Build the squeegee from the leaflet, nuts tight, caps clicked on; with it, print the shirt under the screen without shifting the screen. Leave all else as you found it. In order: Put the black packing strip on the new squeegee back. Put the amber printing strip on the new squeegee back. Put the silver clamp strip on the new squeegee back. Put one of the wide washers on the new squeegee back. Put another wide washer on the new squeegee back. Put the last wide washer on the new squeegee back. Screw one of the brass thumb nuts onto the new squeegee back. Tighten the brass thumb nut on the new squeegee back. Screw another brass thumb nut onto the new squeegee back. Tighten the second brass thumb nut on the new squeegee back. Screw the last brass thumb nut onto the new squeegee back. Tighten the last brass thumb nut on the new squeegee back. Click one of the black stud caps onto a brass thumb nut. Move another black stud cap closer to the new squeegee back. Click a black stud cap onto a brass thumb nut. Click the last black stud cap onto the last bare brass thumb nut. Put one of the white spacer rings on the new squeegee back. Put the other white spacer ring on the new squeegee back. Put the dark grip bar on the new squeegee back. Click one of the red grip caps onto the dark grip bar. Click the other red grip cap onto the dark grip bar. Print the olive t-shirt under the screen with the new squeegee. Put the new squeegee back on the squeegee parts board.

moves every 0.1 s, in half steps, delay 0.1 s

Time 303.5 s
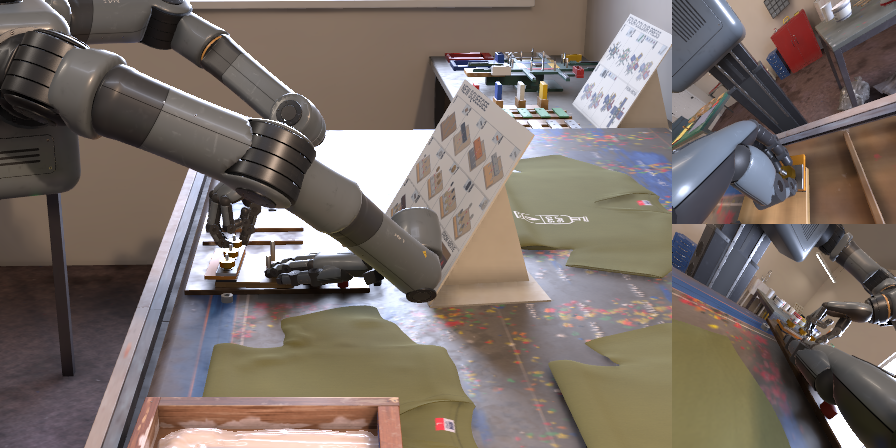C519 R496668653474595519421468552028t558603574i533643596m506653602r478644597e483589576 L461649685500600500595500532015t517469623i525437624m506437624r487460562e427568742

L500504500503606499500r500500497
L501504498503616499500
L501504498502618501500
L502504501502618501500t502473489r500499497
L502504501500622500500
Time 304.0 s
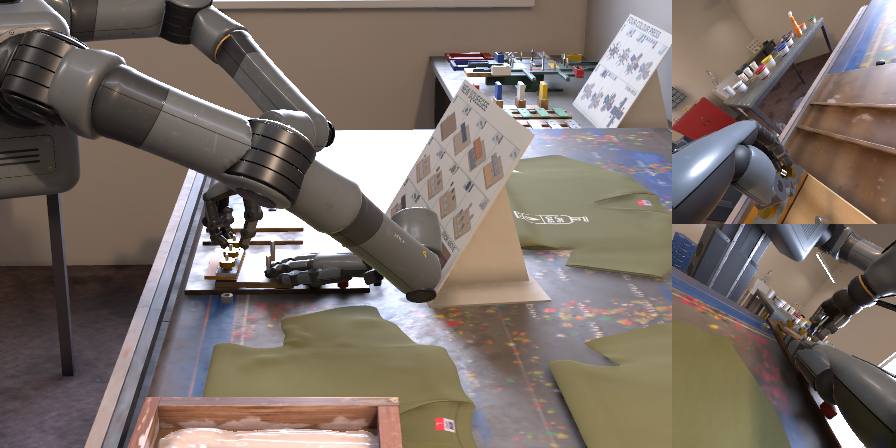C519 R496668653474595519421468552028t558603574i533643596m506653601r478644597e483589577 L461650685500600501576500435014t517468623i525438624m506437624r487459559e438562728

L502502501501622498500e515446469
L502502501501620498500
L502502501503620499500r500499499
Rm500499501 L500502500502620501500
L499502502500620500500
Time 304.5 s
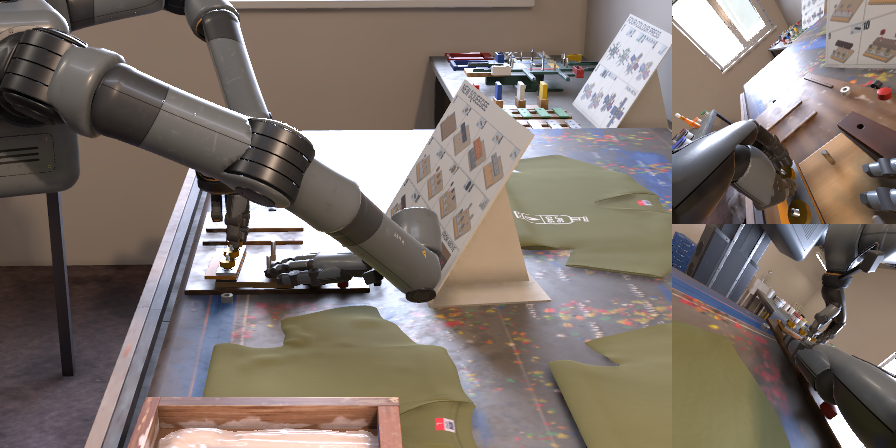C519 R496668653474595519421468552028t558603574i533643596m506653602r478644597e483589577 L461650684502600501474501404015t516469623i525438624m506437624r487458556e438547725

L501502503500618500500
L501502503500618500500
L501502503500618500500
L501502503500614500500t503479493i499509497m500511496e451442526
L499500502500592500500t501493498i500503499m500504499
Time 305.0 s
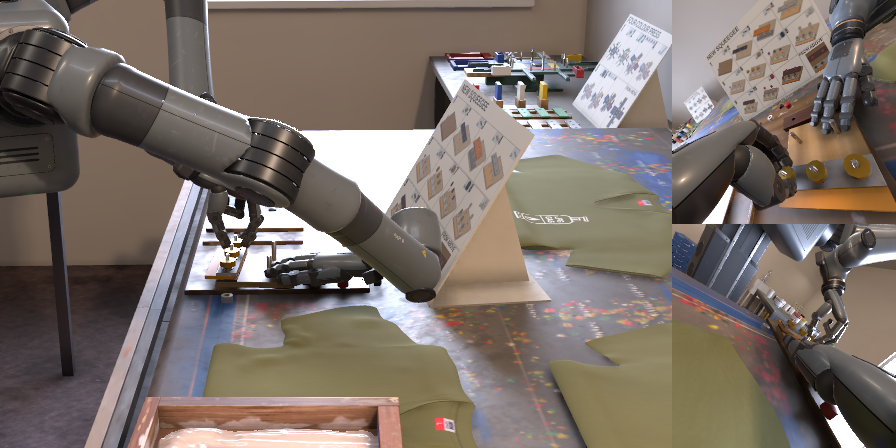C519 R496668653474595519421468552028t558603574i533643596m506653601r478644597e483589577 L460650684502600500402502479015t516469623i525438624m506438624r486458556e428531732

L499498502500562500500t500501500i500499500m500499500e465480526
L502496501500514500500i500499500m500499500e479508530
L502494501497470501500t499501500i500499500m500498500
L502492501497426501500t499501500i500498500m500498500
L500490500499396502500t500503500i500497500m500497500
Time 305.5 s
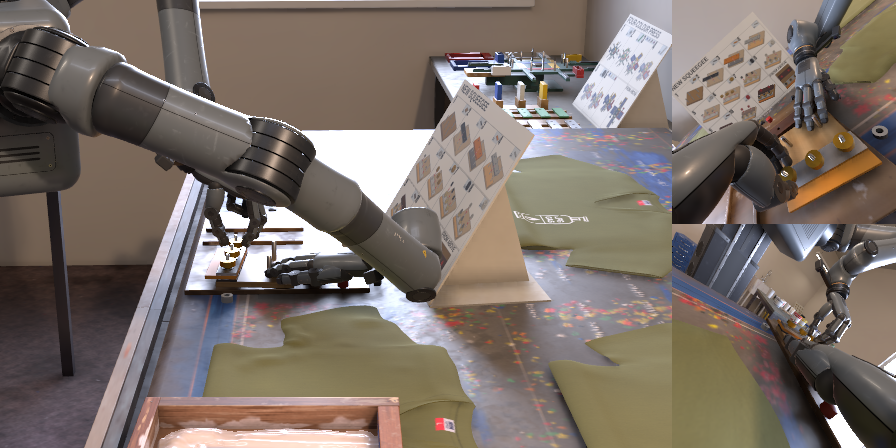C519 R496668653474595518421468552028t558603574i533643596m506653601r478644597e483588577 L461648685502600499402501479021t516472624i525435625m506435625r486458556e425533735

L501490498499384502500i500497500e551548466
L501492498500380500500i500499500r500501503e549550465
Rm500499502 L498496499500378500500i500499500r500502506e542556469
L498498499499380502500r500502508e535548467
L498500499499380502500t500499500
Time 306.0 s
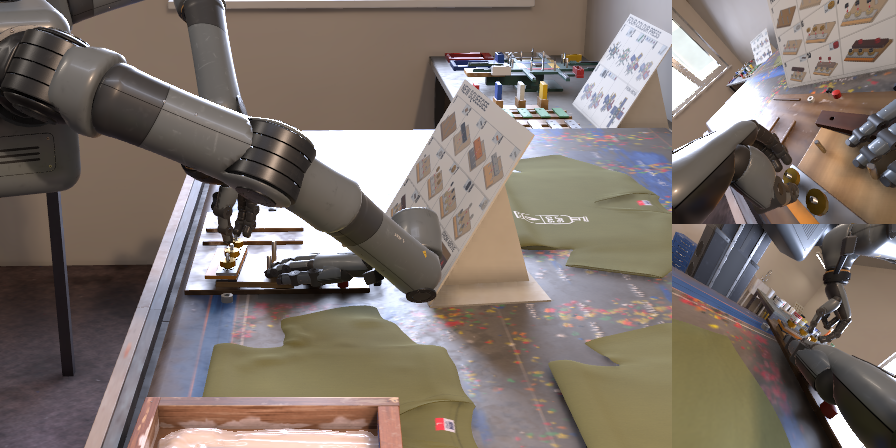C519 R496668653474595518421468552028t558603574i533643596m506653601r478644597e483588577 L461647685501600499473500404025t516475624i525433624m506433625r487460562e436546727

L498500499499380502500r500500504
Rm500498503 L500500500501382503500
L502502501501382503500r500500502
Rm500497504 L500502500500382500500
Rm500495505 L499500502500386500500e482536529
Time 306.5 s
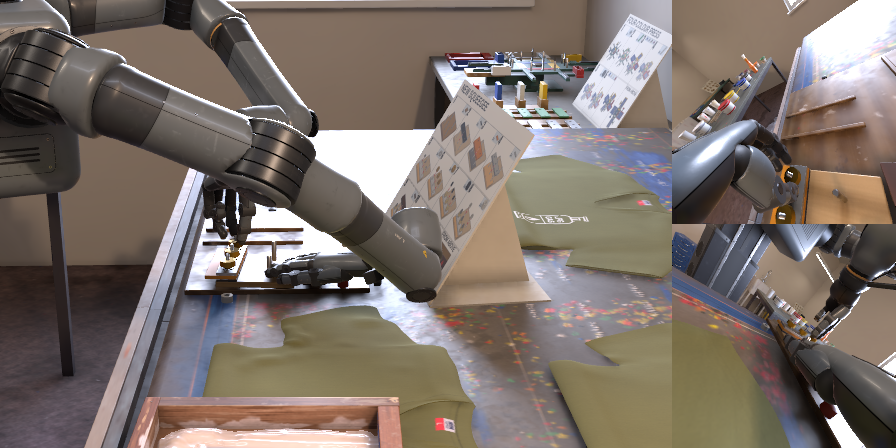C519 R496668653474595519421468552028t558603574i533643596m506653602r478644597e483589577 L461647685500600500575500433025t516474624i525433625m506433625r487460566e437559729

Rm500499500 L501500503500412500500
Rm500497503 L501500503500442500500
Rm500500499 L500502500500472500500
L501500498500490500500
hold
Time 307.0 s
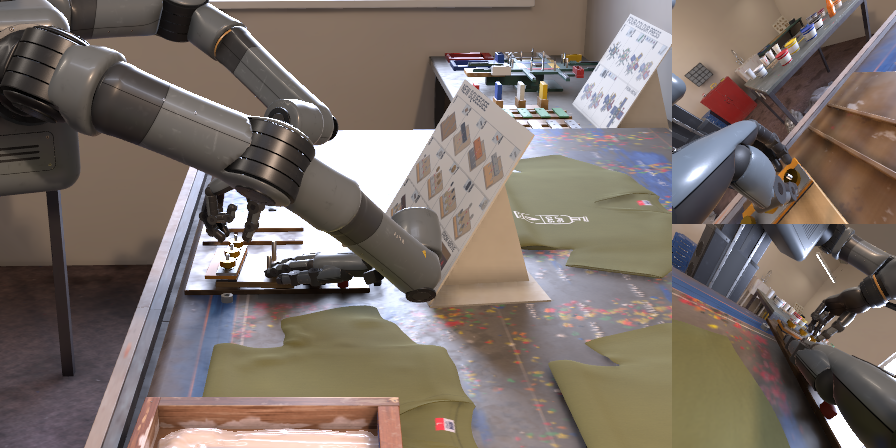C519 R496668653474595519421468552028t558603574i533643596m506653601r478644597e483588577 L461647685500600500597500476025t516474624i525433625m506433625r487460567e434563733

Rm500499501
Rm500498502
hold
L500502500t500497500i500502500m500504499
Rm500498503 L502510501t500495500i500504500m500506499
L503518504t500495500i500504500
L503514504t500495500i500505500m500505500
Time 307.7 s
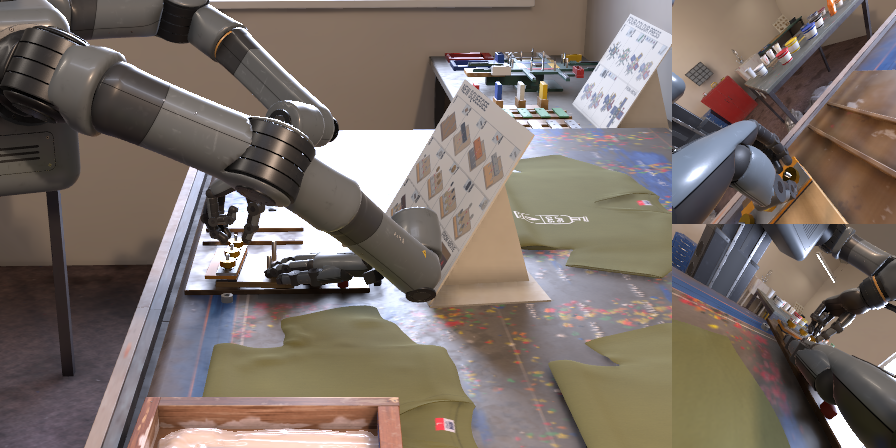C519 R496668653474595519421468552028t558603574i533643596m506653601r478644597e483588577 L461648685500600500597500476018t516471624i525436625m506437624r487460567e435564733

Rm500499502 Lt501498499i500501500m500499500
Lt502487496i500505498m500505498r500500499
L502504501t503476491i499510496m500510495r500500497
Rm500498502 Lt504470488i499514495m500514494
Rm500497503 L499502502500502500500r500500497
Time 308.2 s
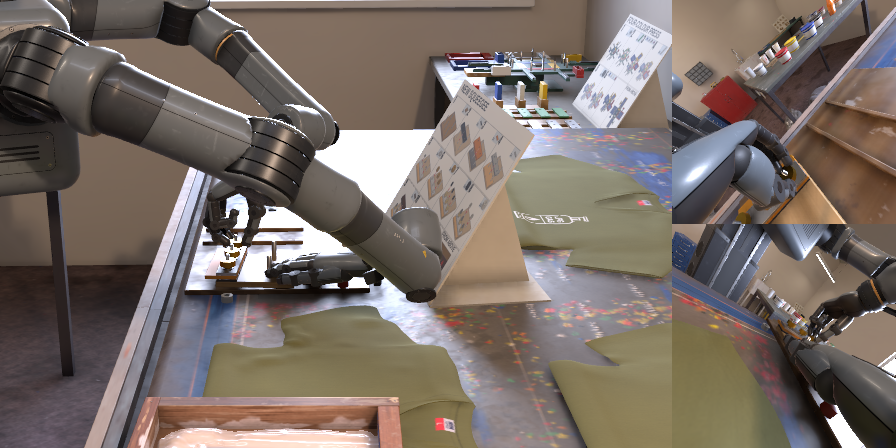C519 R496668653474595519421468552028t558603574i533643596m506653602r478644597e483588577 L461649685500600500597500476015t515468623i525436624m506438624r487460564e435564733

Rm500498502 L499502502500516500500r500500497
Rm500499500 L501502503500534500500r500500497
Rm500499501 L502502501498560499500r500500497
Rm500499501 L502502501498584499500
L502502501500596500500t505473489i499515495r500499497
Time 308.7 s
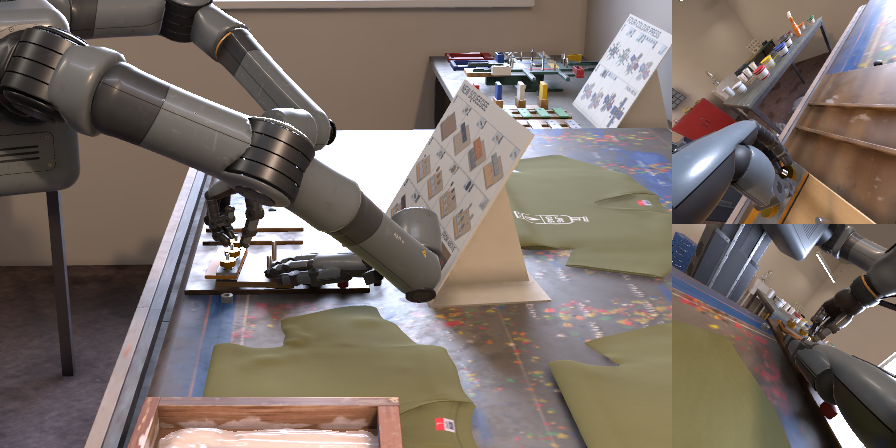C519 R496668653474595519421468552028t558603574i533643596m506653601r478644597e483588577 L461649685500600499578499438014t516468623i525436624m506438624r487460560e437561729

L502500501501594498500
L502500501501576498500
L500502500500554500500r500499498
L500502500500530500500
hold
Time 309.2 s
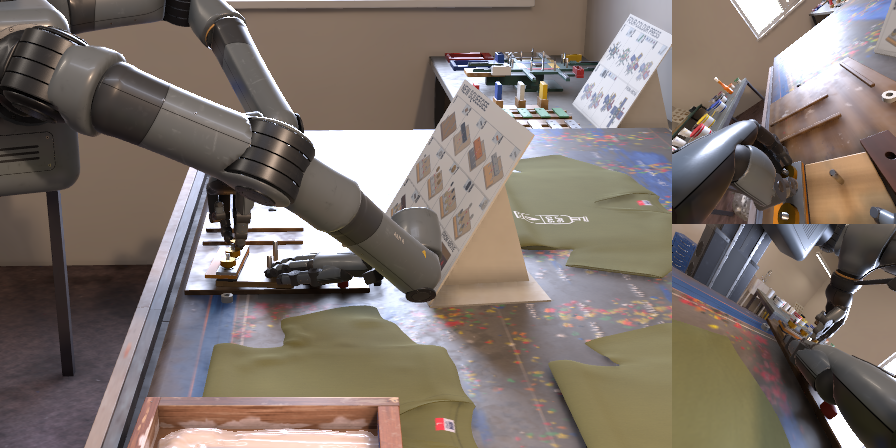C519 R496668653474595519421468552028t558603574i533643596m506653601r478644597e483588577 L461649685501600500529500404014t518468623i525435624m506440623r487458557e439555726

hold
hold
hold
L502500501500516500500
L502500501500534500500t501473489m500510495r500499500
L502500501500542500500
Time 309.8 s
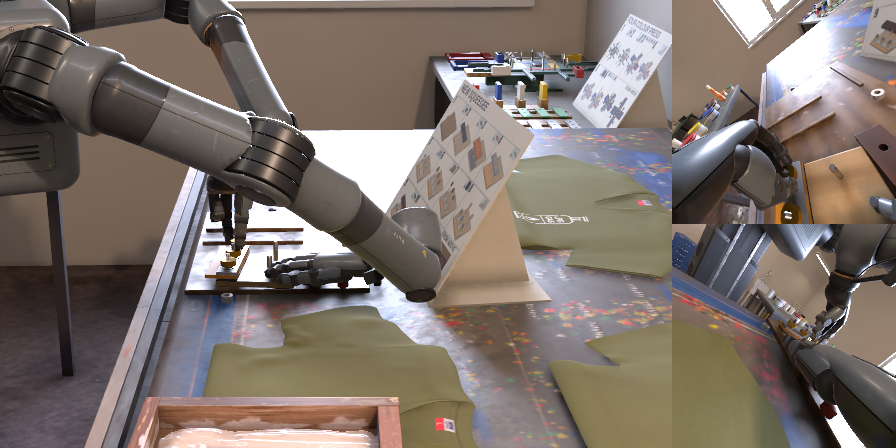C519 R496668653474595519421468552028t558603574i533643596m506653601r478644597e483588577 L461649685501600500517500401014t519468623i525435624m506440623r487458556e439553726

Rm500499502 L500500500500540500500
L500500500500526500500
hold
Rm500496504 Lt499474489i499517494
Rm500495505
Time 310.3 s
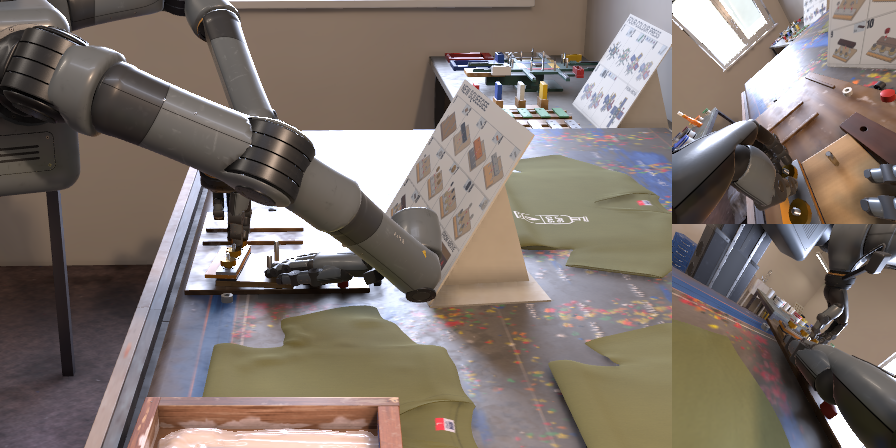C519 R496668653474595519421468552028t558603574i533643596m506653602r478644597e483588577 L462649685501600500498500400014t519468623i525435625m506440623r486457556e438551726

Rm500496504
Rm500499500
hold
hold
Rm500498502 L500502500499512502500
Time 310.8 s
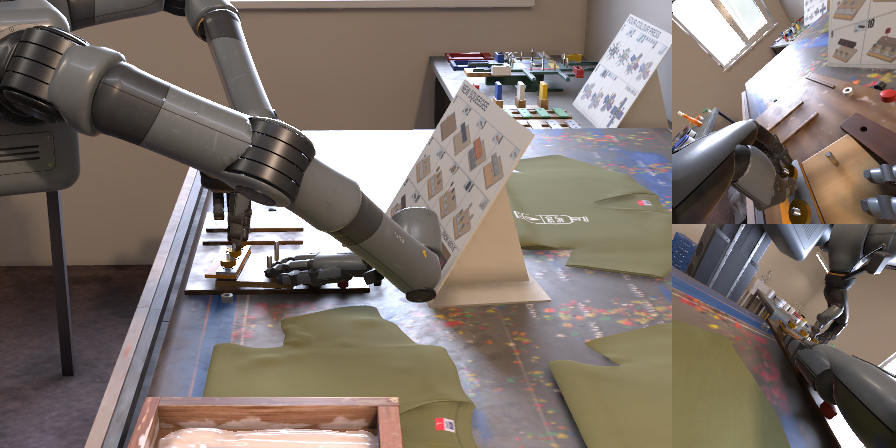C519 R496668653474595519421468552028t558603574i533643596m506653601r478644597e483588577 L462649685501600500499500400014t517468623i525435625m506440623r486457556e438551726

Rm500499501 L500502500497524501500
L499500502498528499500
L499500502500526500500e496482498
L500502500500516500500
hold
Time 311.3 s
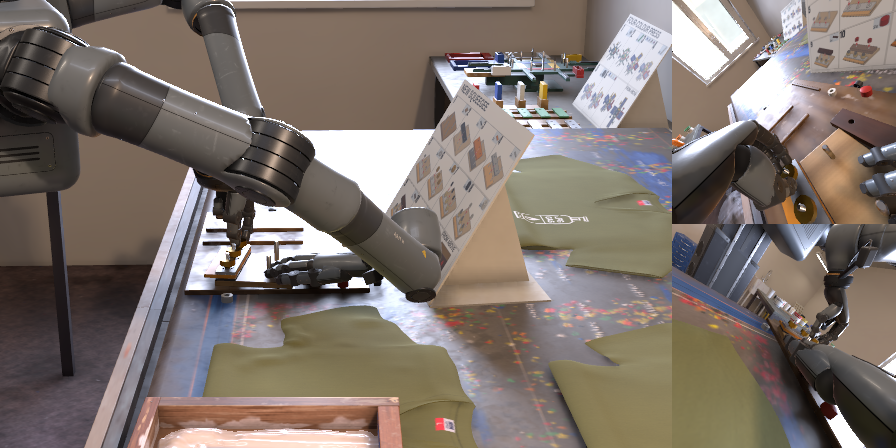C519 R496668653474595518421468552028t558603574i533643596m506653600r478644597e483589577 L461649685500600500479500402014t517468623i525434625m506440623r486457556e438547726

Rm500499502 L500500500500502500500
Lt499475490i499518494
hold
Rm500498503
hold
hold
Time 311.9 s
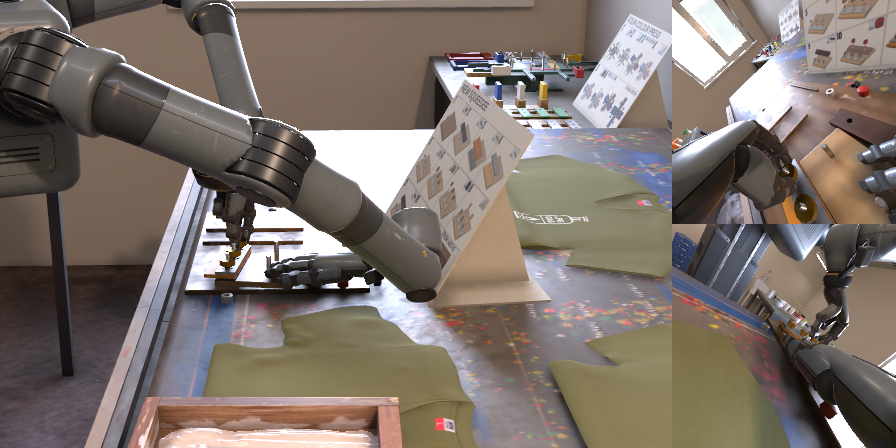C519 R496668653474595519421468552028t558603574i533643596m506653601r478644597e483588577 L461649685500600500479500402014t517468623i525434625m506440623r486457556e438547726

L500502500500508500500
Rm500498503 L500502500500516500500
L500500500500518500500
Rm500496504 L500500500500518500500
Rm500494505
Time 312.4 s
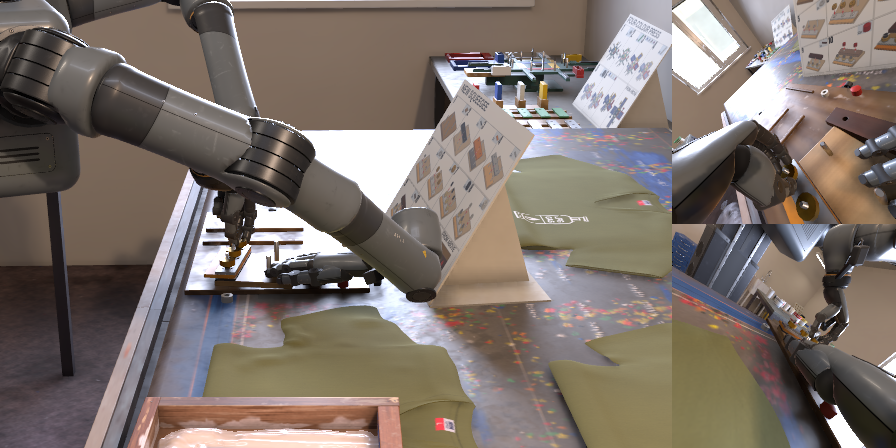C519 R496668653474595519421468552028t558603574i533643596m506652603r478644597e483589577 L461649685500600500470500405014t517468623i525434625m506440623r486457556e437546726

Rm500499500
Rm500501498
Rm500501497
Rm500501497
Rm500501497
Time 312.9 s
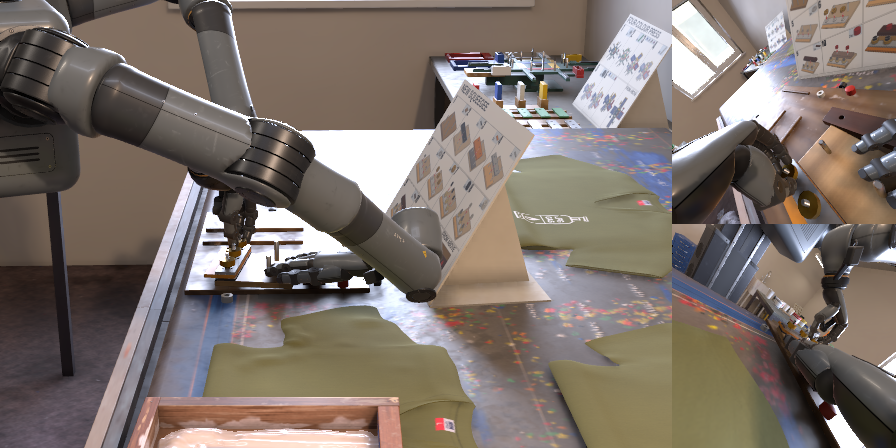C519 R496668653474595519421468552028t558603574i533643596m506652603r478644597e483589577 L461649685500600500467500405014t517468623i525434625m506440623r486457556e437546726

Rm500500497
Rm500500497
Rm500497500
Rm500498499 L500502500498506499500
Rm500499500 L500502500498512499500
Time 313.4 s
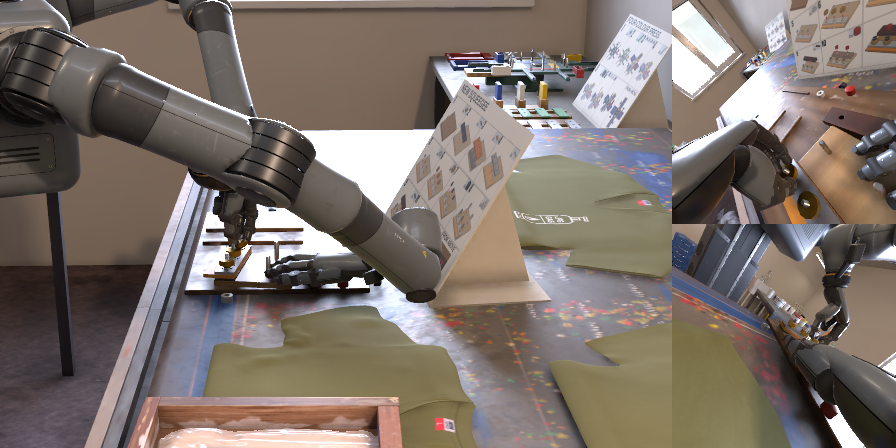C519 R496668653474595519421468552027t558603574i533643596m506651600r478644597e483589577 L461649685501600500466500406014t517468623i525434625m506440623r486457556e437545726

Rm500501499 L500502500500514500500
Rm500500501 L500502500500512500500
Rm500499503
Rm500499503 L500502500499504502500t498475490i499519493m500509496
Ri500499501m500504497
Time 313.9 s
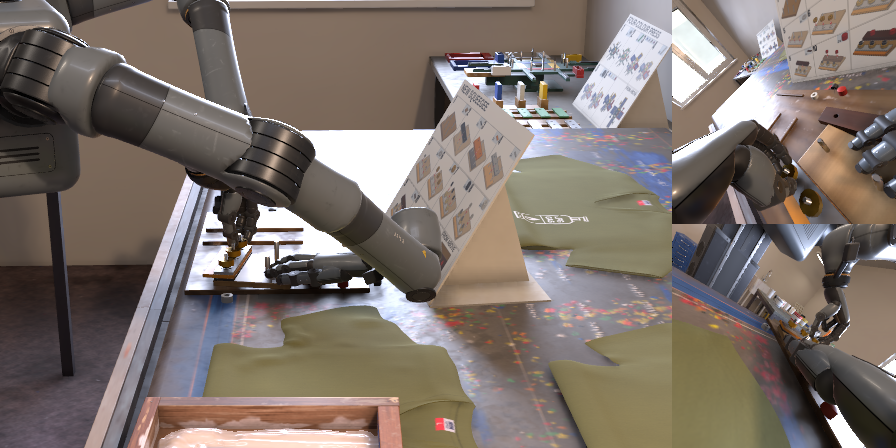C519 R496668653474595518421469552028t558603574i533643596m506652601r478644597e483588577 L461649685500600500459500409014t517468623i525434625m506440623r486457556e436544727

Rm500502499
Rm500500502
Rm500498503
hold
Rm500500499
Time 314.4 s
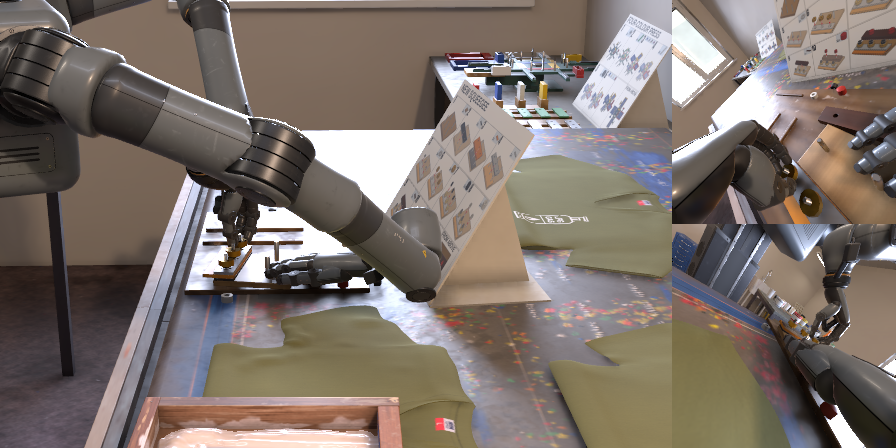C519 R496668653474595518421469552028t558603574i533643596m506654601r478644597e483588577 L461649685500600499459500409014t516468623i525434625m506440623r486457556e436544727

Rm500499501 Lt499481494i499514496m500507497
L500500500t499494498i500505499m500502499
Lt500501500i500499500m500499500
L500494500t500501500i500499500m500498500
L500490500500498500500t500502500i500499500m500498500
L502490501500482500500t500502500i500498500m500498500
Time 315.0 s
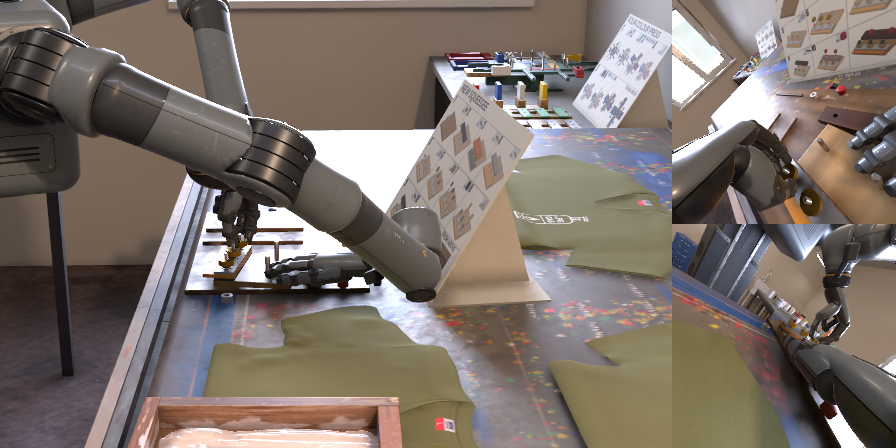C519 R496668653474595518421468552028t558603574i533643596m506653601r478644597e483588577 L461648685500600499459499409018t516470623i525432625m506438624r486457556e436544727

L503494499500464500500m500498500
L504496500502456501500t500503500i500499500m500496500r500501503
L504496500502458501500i500501500r500502506
Rm500499502 L503496499500472500500i500502500m500497501r500503507
Lr500501506
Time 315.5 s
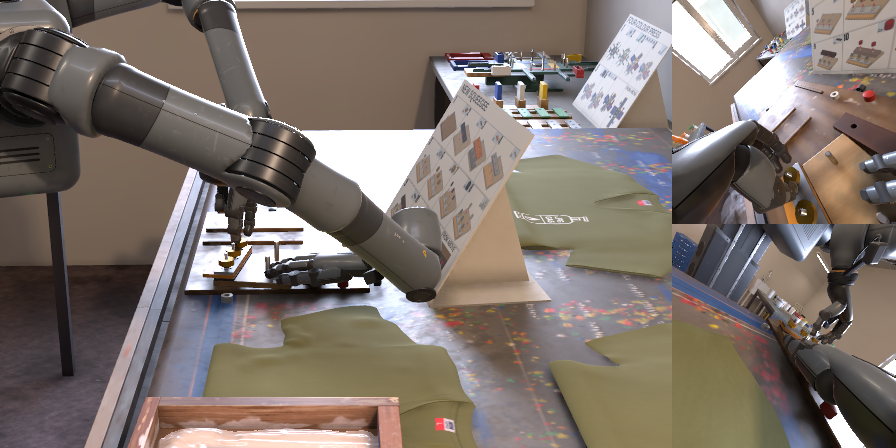C519 R496668653474595518421468552028t558603574i533642596m506654601r478644597e483588577 L462647685500600500490500401024t516473623i526431625m506434624r487459561e438547726

Rm500499501 Lt500501501r500500504
Rm500499501 Lr500500503
Rm500498501
Ri500501500
hold
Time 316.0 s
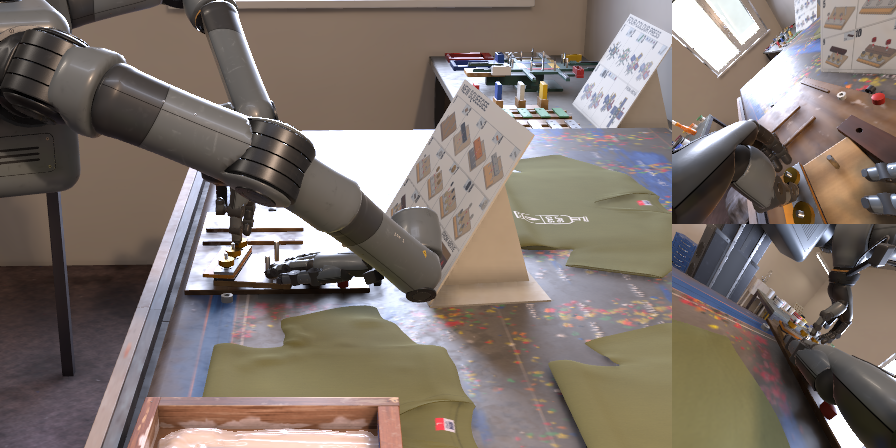C519 R496668653474595519421468552028t558603574i533642597m506652603r478644597e483588577 L462646685500600500492500400025t516474624i525432625m506433625r487460566e438547726

Rm500500499
Ri500499501m500500498 L500502500t501496500i500504500m500503500
Ri500498502m500500498 L500512500t501494500i499506500m500505500
Rm500500498 L500520500t500494500i499506500m500505500
Ri500500499m500501497 L502516501t500494500i499506500m500505500
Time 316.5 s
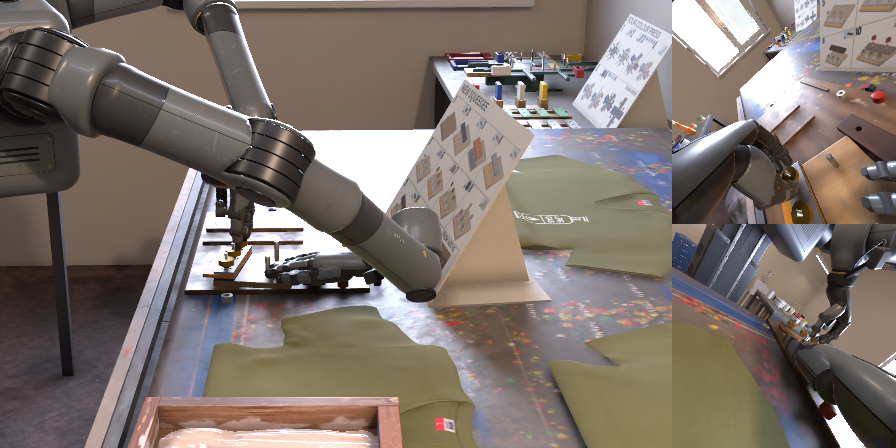C519 R496668653474595519421468552027t558603574i533642598m506652603r478644597e483589577 L462648686500600500492500400017t517470624i525436625m506437625r487460566e438549726

Ri500502498m500501496 Lt500498499i500503499m500501500
Rm500502495 Lt502487496i499508497m500505498r500500499
Ri500502498m500502495 Lt504476491i499513495m500509495r500500497
Rm500501497 L501502498t505468487i499517494m500513494
Rm500500501 L501502498500504500500r500500497
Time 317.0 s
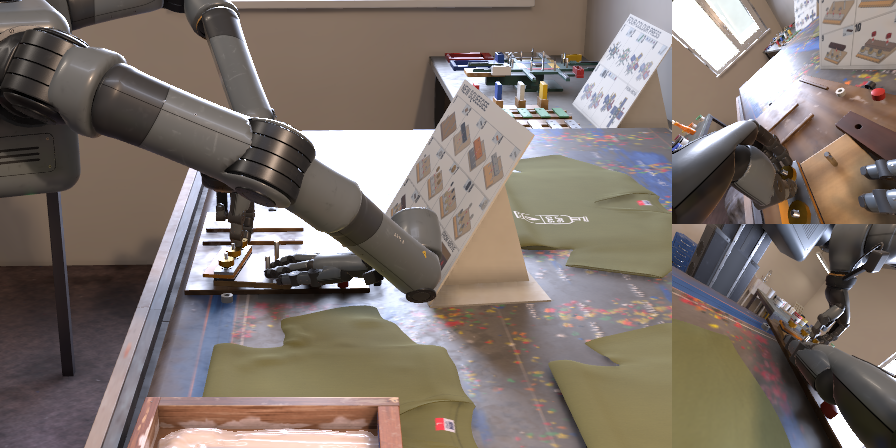C519 R496668653474595518421468552029t558603574i533644596m506654597r478644597e483589577 L462649686500600500492500400015t516469623i525437625m506439624r487460564e438549725

Rm500500502 L501500498500524500500t505470488r500500497
L502500501500544500500r500500497
Ri500500499m500498503 L502500501500554500500r500500497
L500500500500552500500
Ri500500499 L498500499500534500500i498519493m500510495r500499497
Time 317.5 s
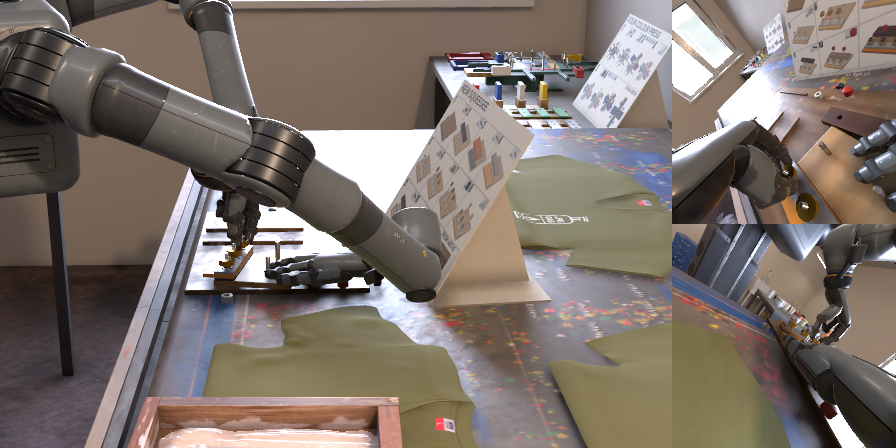C519 R496668653474595518421468552028t558603574i533643597m506653600r478644597e483588577 L462649686500600500457500410013t520468623i525436625m506440624r487460560e436544727

L500500500
Ri500501497 Lt499472488
Ri500501497 Lr500499499
Ri500501497
Ri500501496 Lt498473488r500499499
Ri500502495
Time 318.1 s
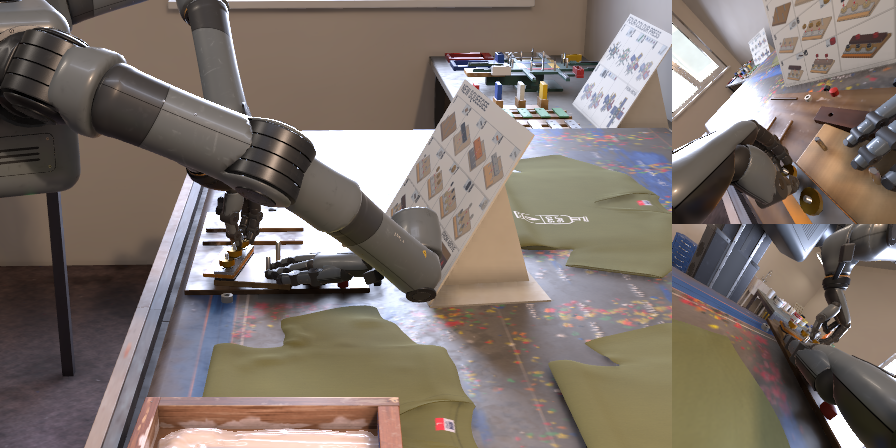C519 R496668653474595519421468552028t558603574i533642598m506653601r478644597e483588577 L462649686500600500452500412013t521467623i525435625m506440624r487458557e436544727

Ri500502494
Ri500501496 L500500500500504500500t497473489r500499500
L500500500500512500500
Rm500499502 L500500500499520502500
L500500500499524502500
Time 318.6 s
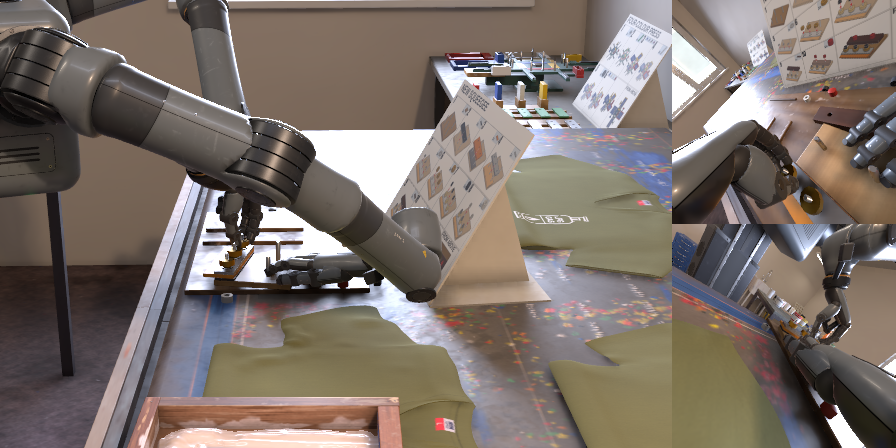C519 R496668653474595518421468552029t558603574i534643592m506653601r478644597e483588577 L462649686500600500448500415013t520467623i525435625m506440624r486457557e436543727

Ri500501501 L500500500500524500500
Ri500500501 Lt496473489m500509496
Ri500500502 L499500497500506500500
hold
Ri500500502
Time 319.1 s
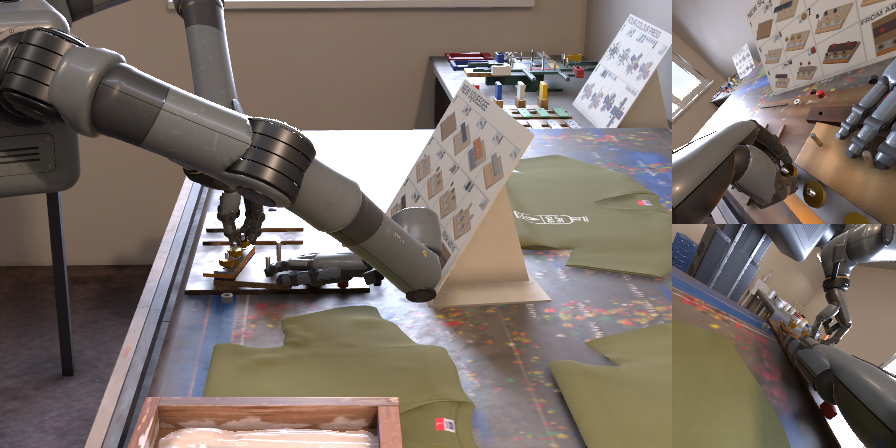C519 R496668653474595519421468552029t558603574i534644593m506653601r478644597e483588577 L462649686500600500438500422013t519467623i525435625m506440624r486457557e435541728

Ri500499502
hold
Ri500499502
hold
Ri500499502m500498501 Lt497480492i499516495m500507497
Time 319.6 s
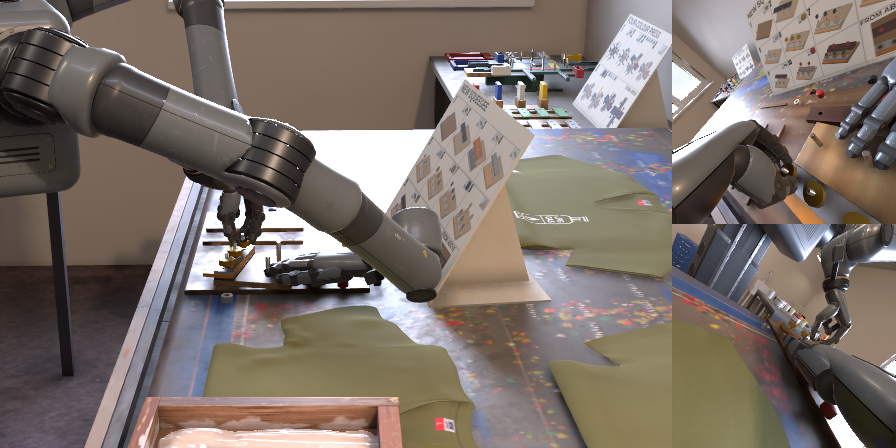C519 R496668653474595519421468552029t558603574i533644595m506653601r478644597e483589577 L462649686500600500438500422013t518467623i525435625m506440624r486457557e435541728

Ri500498502 Lt499493498i500506499m500503499
Ri500499501m500499500 L500498500t500501500i500499500m500499500
Ri500499501 L500494500t500501500i500499500m500499500
Ri500498502 L501490498498498499500t499502500i500499500m500498500
L501490498498482499500t499502500i500499500m500498500
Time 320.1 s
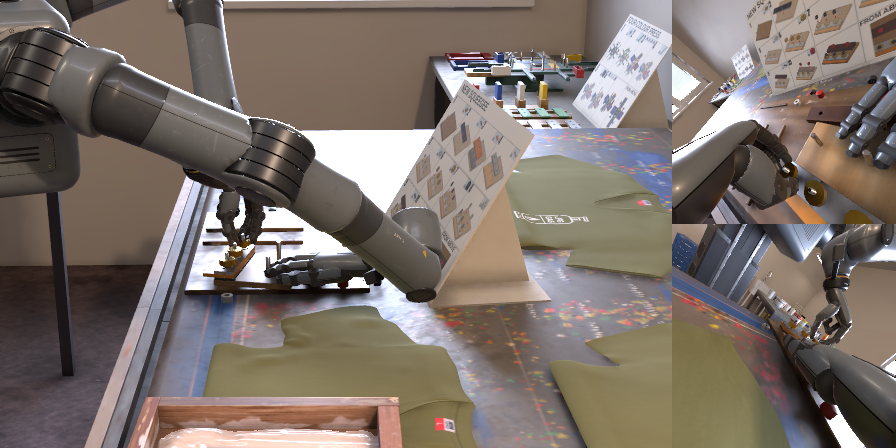C519 R496668653474595519421468552028t558603574i533643596m506653601r478644597e483589577 L462648686500600500438500422018t519469623i525431626m506438624r486457557e434541728

L503494499500462500500t499505500i500498499m500496499r500501501
L503496499502446501500i500499499m500495500r500501505
Rm500500501 L504496500500440500500t499503500i500500499r500503507
L503496499500442500500t499501500i500502499r500502507
Rm500499502 L502496501500452500500r500501505
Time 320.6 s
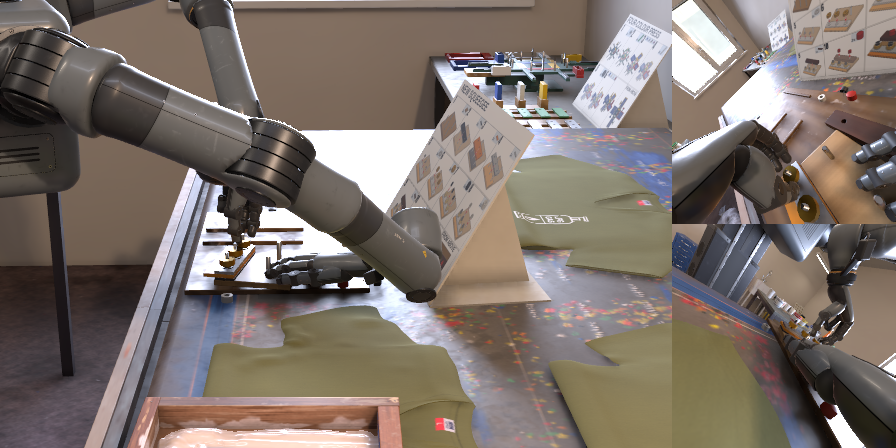C519 R496668653474595519421468552028t558603574i533642597m506653601r478644597e483588577 L463647685500600500480500402025t518474623i526431625m506432624r487460563e437546726

Ri500500501 L500498500500472500500
Lr500500502
hold
Ri500501499m500499501
Ri499500500
Ri500500499
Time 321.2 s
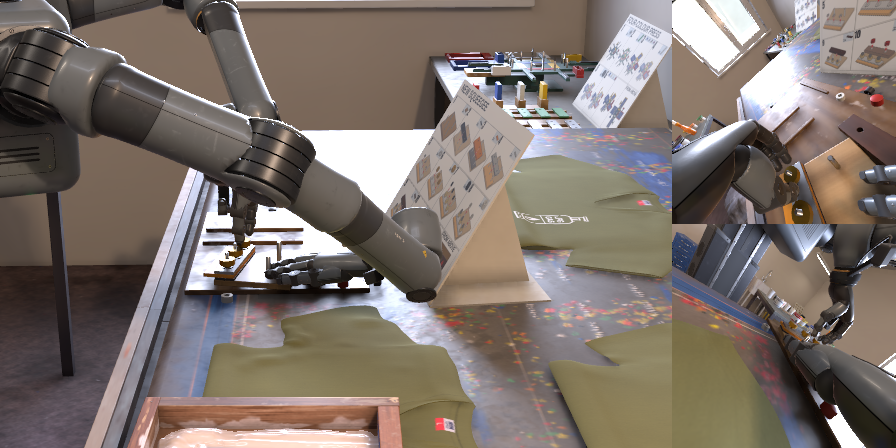C519 R496668653474595519421468552028t558603574i533643597m506653601r478644597e483588577 L463647685500600500492500400025t517474623i525432624m506432624r487460567e438548726

hold
Ri500501499
Ri500500499m500498501 Lt500498500i500501500m500502500
L504510502t500496500i500504500m500504500
Rm500498502 L505518503t500496500m500504500
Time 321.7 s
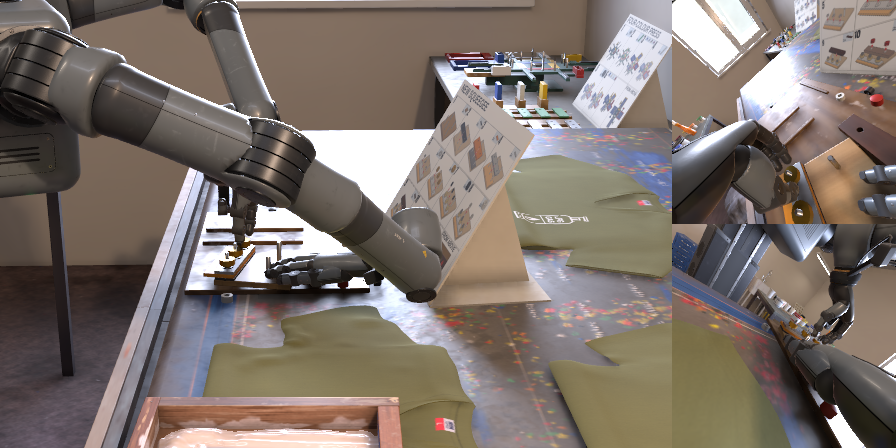C519 R496668653474595519421468552028t558603574i533642596m506653601r478644597e483588577 L464647686500600500492500400022t517472623i525433624m506434624r487460567e438548726

Ri500499501m500497503 L503516504t500496500i500504500m500505500
Rm500498503 Lt500501500i500504500m500502500
Lt501490497i500503499m500504498r500500499
Rm500497503 Lt502478492i499508497m500508496r500500497
Ri500499502m500499502 Lt503469487i499512495m500513494
L500500500500506500500r500500497
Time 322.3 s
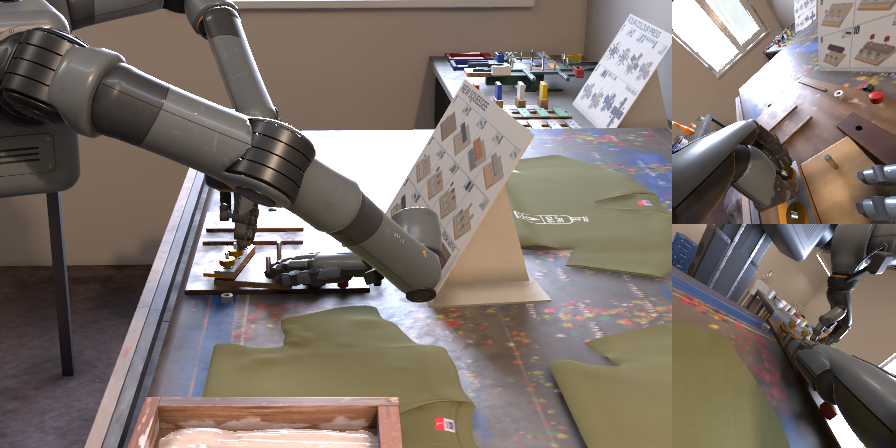C519 R496668653474595519421468552027t558603574i533642597m506652602r478644597e483589577 L464649686500600500492500400016t517470623i525437624m506437624r487460565e438550725

Ri500500501 L500500500500532500500t503472489i499513496r500500497
Ri500501499m500499501 L500498500500560500500r500500497
Rm500499500 L500498500500574500500r500500497
L500500500499572502500i499516495r500500497e482460513
Ri500501499m500499501 L500500500499546502500
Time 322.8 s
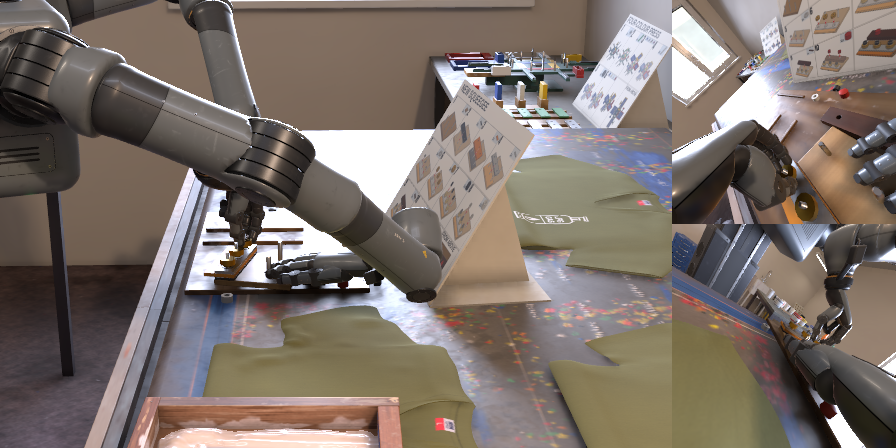C519 R496668653474595519421468552028t558603574i533642597m506653601r478644597e483589577 L464649686500600500450500413014t519467622i525434625m506439624r487460560e435543727

Rm500498502 L501498498t499475490i499517494r500499498
Ri500501499m500498503
Ri500500499m500498502
Li499518494r500499499
Rm500499502
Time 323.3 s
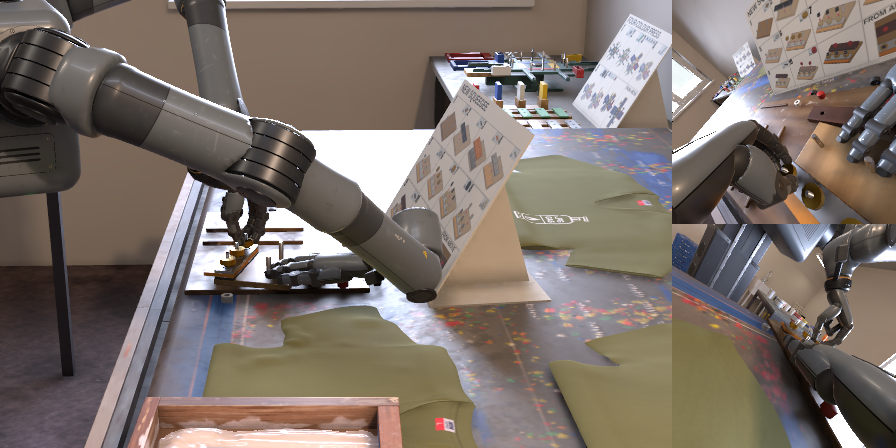C519 R496668653474595519421468552028t558603574i533643597m506653602r478644597e483589577 L464649686500600500439500421013t521466622i525434625m506439624r487459558e435541728

Ri500501499m500499502 Lt497476490r500499499
Ri499500500
Rm500497503 L499500497498506499500
Rm500498502 L500500500498534499500
L500498500500564500500
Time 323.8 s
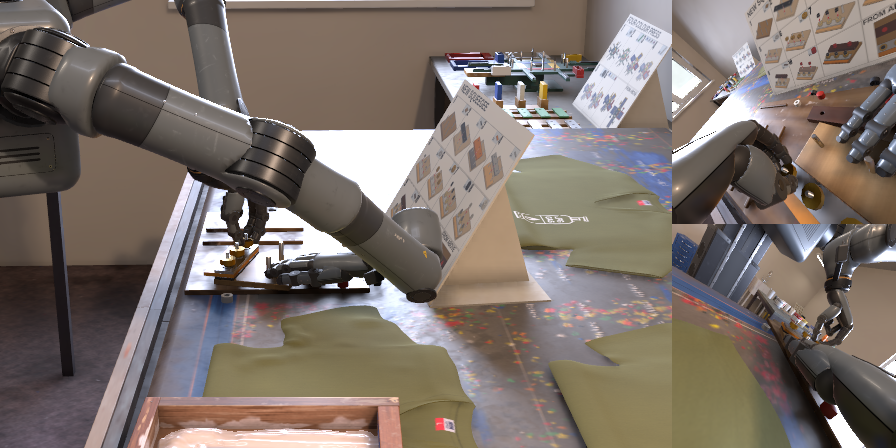C519 R496668653474595519421468552028t558603574i533642596m506653602r478644597e483589577 L464649686500600500436500423013t520466622i525434625m506439624r486458557e434540729

Ri500500501m500499501 L500498500500580500500t496476490
L500498500500578500500
Ri500501500 L498498499500550500500
Ri500501499 Lt502476490i498523492m500509496
Rm500499501 Lm500507498
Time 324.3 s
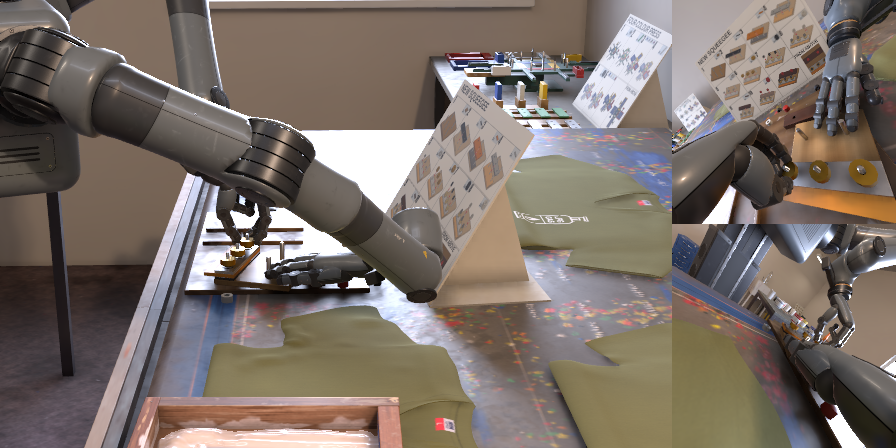C519 R496668653474595519420468551028t558603574i533642598m506653602r478644597e483589577 L464649687500600501405501469009t513464622i525433625m506444622r486458557e427533734

Ri500501498
Ri500501499 Lt505476490i498524492m500503499
Ri500502497
Ri500502497 Lt505474490i498525491m500504499
Ri500502497
Ri500502496m500499500 L498500495497504501500
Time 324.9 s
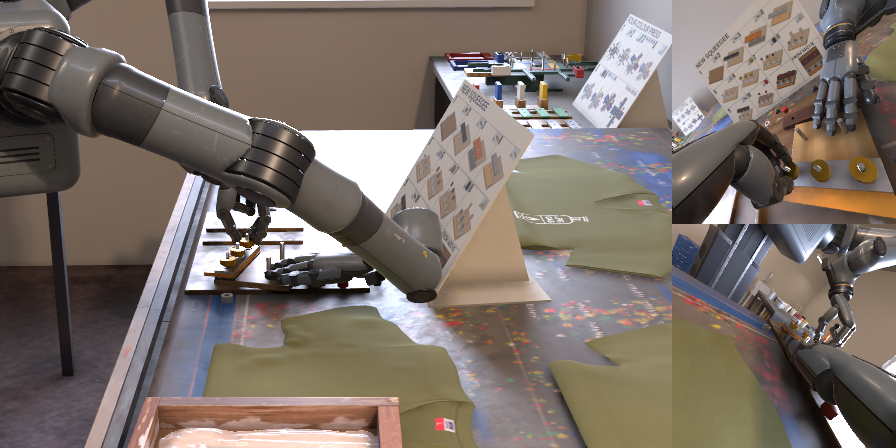C519 R496668653474595519420468551027t558603574i533642598m506653602r478644597e483589577 L464649687500600501405501469008t514464622i525433625m506446622r486458557e427533734

L500502496497514501500
Ri500502496 L500502496498524499500t506474489m500503498
Ri500502495m500500501 L500502496498530499500
Rm500501500 L502502496499530502500
Ri500502495m500500501 L501502494499520502500i498526490m500500501e497488496
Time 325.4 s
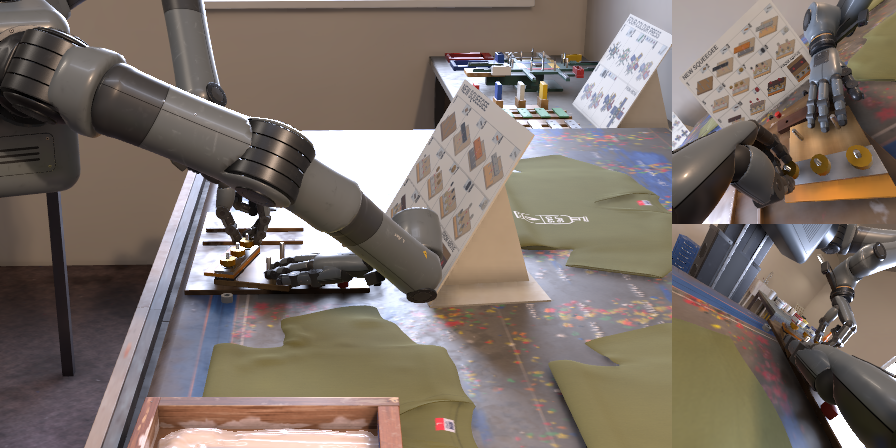C519 R496668653474595519420468551028t558603574i533642596m506653601r478644597e483589577 L464649687500600500401500488008t516465623i525432626m506448621r486458557e424531736

Ri500500496
Ri500501497
Ri500502497m500498502
Ri500502499 L500502496
Ri500502499 Lt506473489i498527490m500497502
